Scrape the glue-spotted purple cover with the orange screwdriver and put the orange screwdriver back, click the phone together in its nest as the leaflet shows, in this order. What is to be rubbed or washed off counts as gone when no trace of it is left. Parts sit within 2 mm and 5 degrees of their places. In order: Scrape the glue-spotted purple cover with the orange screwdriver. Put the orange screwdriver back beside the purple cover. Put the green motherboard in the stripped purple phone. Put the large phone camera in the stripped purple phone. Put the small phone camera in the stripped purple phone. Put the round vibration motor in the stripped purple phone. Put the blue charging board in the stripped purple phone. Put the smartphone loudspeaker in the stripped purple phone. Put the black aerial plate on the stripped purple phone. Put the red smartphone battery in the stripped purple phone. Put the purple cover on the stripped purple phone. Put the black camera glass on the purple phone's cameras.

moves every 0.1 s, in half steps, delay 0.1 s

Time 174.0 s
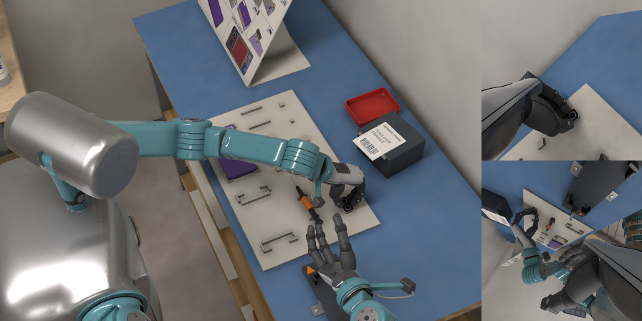C551 R518768432481458589459585532076t515501624i524592625m507592625e486789335 L535815478500600500407500463013t516467625i524439625m506440625e449782504

L500502500
Lt500496500i500503500m500503500
Lt500494500i500505500m500505500
Lt500494500i500506500m500505500
Lt500493499i500506499m500506499
Lt500498499i500506500m500501499
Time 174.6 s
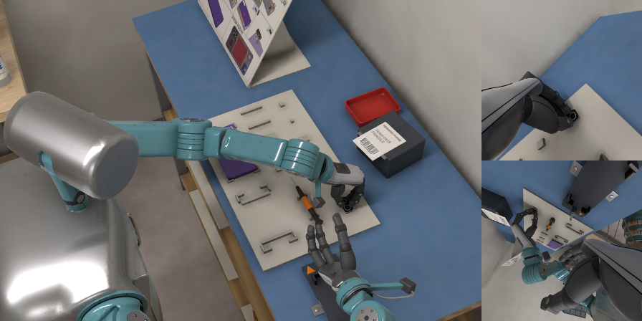C551 R518768432481458589459585532076t515501624i524592625m507592625e486789335 L535815478500600500407500463006t515464625i524445626m506442626e449782504

Lt500494498i499501499m500503498
Lt500491497i499502499m500504498
hold
hold
hold
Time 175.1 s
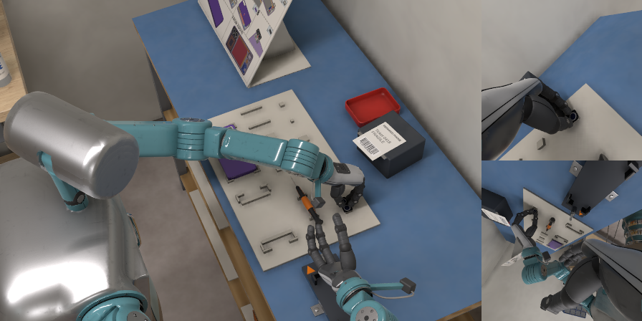C551 R518768432481458589459585532076t515501624i524592625m507592625e486789335 L535815478500600500407500463006t515464625i524445626m507442626e449782504

L500498500
L497494502
L486488512
L474484525e483500536
L455482544
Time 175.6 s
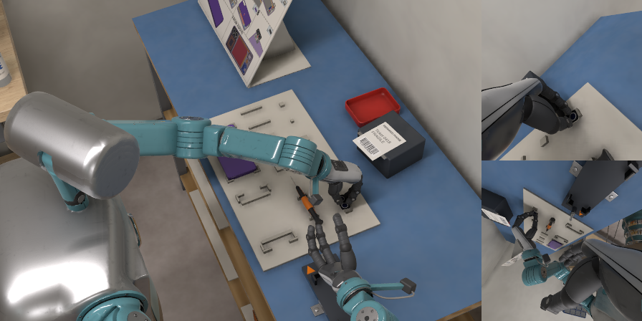C551 R519768432481458589459585532076t515501624i524592625m507592625e486789335 L533813480500600500407500463006t514464625i524445626m507442626e448782506

L439482559
L429486569
L424492572
L420496575
L420500577
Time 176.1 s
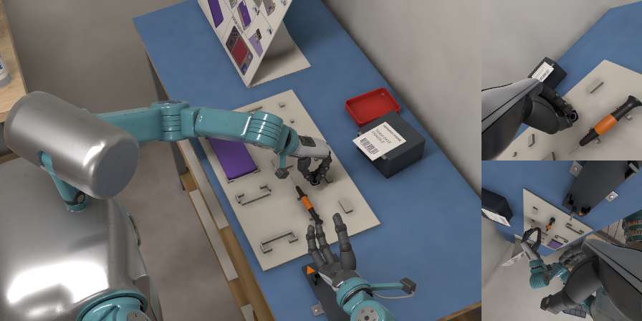C551 R519768432481458589459585532076t515501624i524592625m507592625e486789335 L513809498501600500407501463006t514464625i524445626m507441626e431786526

L422500576e419498569
L420500575
L420500575
L422502576
L425502574
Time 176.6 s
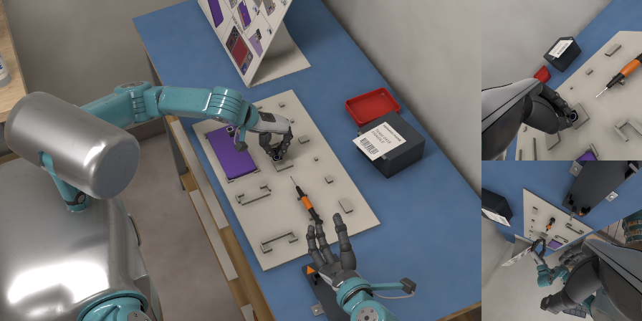C551 R518768432481458589459585532076t515501624i524592625m507592625e486789335 L494809516501600500407501463006t514464625i524445626m507441626e413786539

L427502570
L432504564
L438508558
L444510553
L453510547
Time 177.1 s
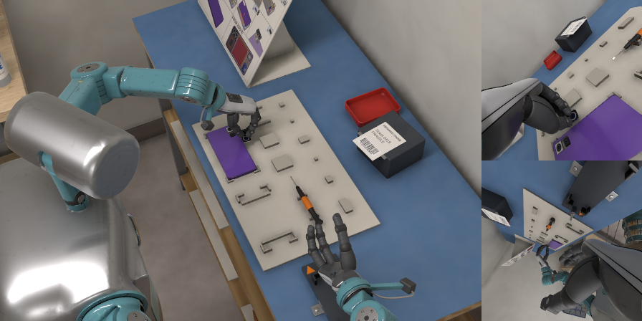C551 R518768432481458589459585532076t515501624i524592625m507592625e486789335 L474811535501600500407500463004t515463625i524447625m507441627e383775550

L463508535
L475506524
L488502511
hold
L500500500
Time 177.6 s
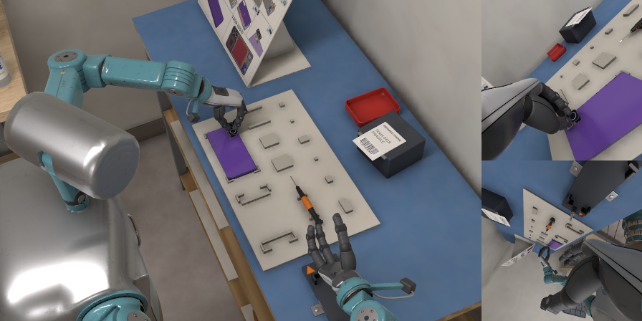C551 R518768432481458589459585532076t515501624i524592625m507592625e486789335 L469812540500600499407500463004t515463625i524447625m507441627e375769551

L500500500500502500500
hold
hold
L496506501502492492500
L492510498503486483500
L492510496503490486500
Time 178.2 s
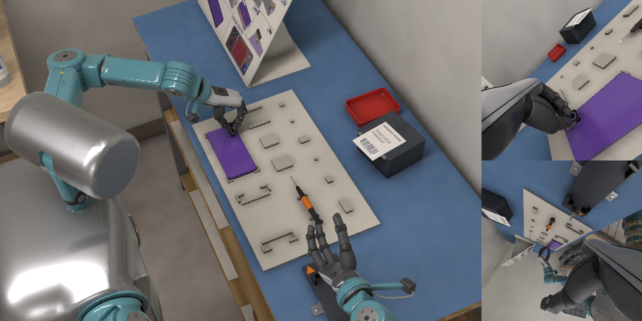C551 R519768432481458589459585532076t515501624i524592625m507592625e486789335 L468813540504600500408504460004t515463625i524447625m507441627e372767551

L498508497
L502510499
L500512500
L500516500
L500522500
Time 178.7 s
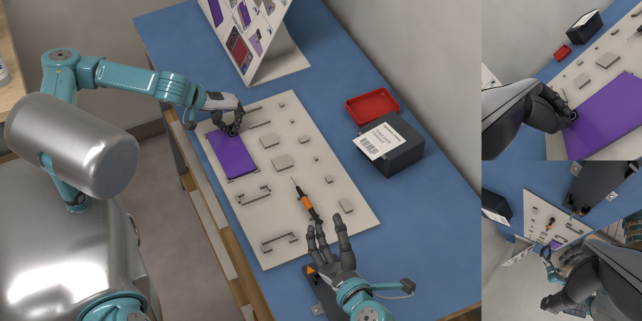C551 R518768432481458589459585532076t515501624i524592625m507592625e486789335 L468814540509600502410509458004t514462624i524447625m507440627e371767551

hold
hold
hold
L500512500
L500502500t501496499i500498500m499505498
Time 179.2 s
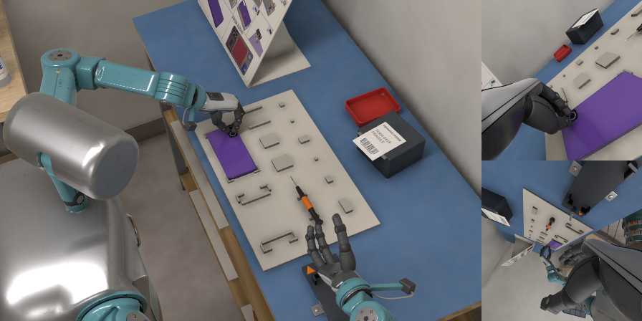C551 R518768431481458589459585532076t515501624i524592625m507592625e486789335 L468815540509600502410509457004t514462624i523447625m507440627e371767551

L501498502t501501500i500495500m499502498
L500496500t501505500i500493500m500499498
L500490500i500494501
L500484500m500498500
L500484500
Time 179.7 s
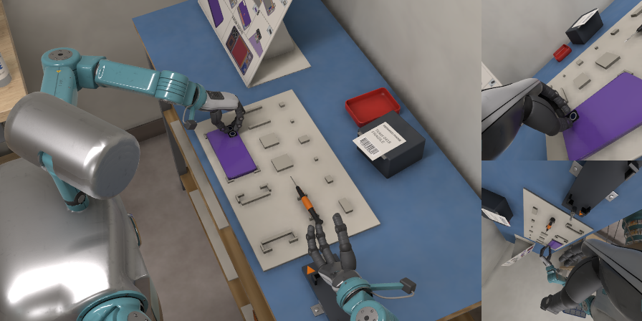C551 R518768432481458589459585532076t515501624i524592625m507592625e486789335 L468814540508600501410508457011t515466624i523441625m507440625e371767551

L500488500
L500494500
hold
hold
L501484502502500499500t500503500i500497500m500498500
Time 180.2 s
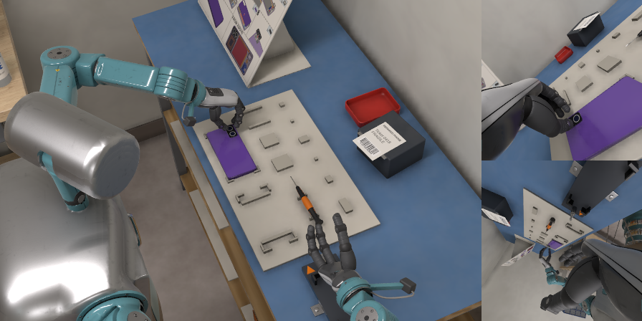C551 R518768432481458589459585532076t515501624i524592625m507592625e486789335 L468811540509600501410508458013t515467624i523439626m506439625e371766551

L505464504504502495500t500508500i500492500m500492500
L512440506508508487500t500513500i500487500m500487500
L520420511513512476500t500517500i500484500m500483500
L526408516519516467500t500518500i500483500m500483500
L531406520523518462500
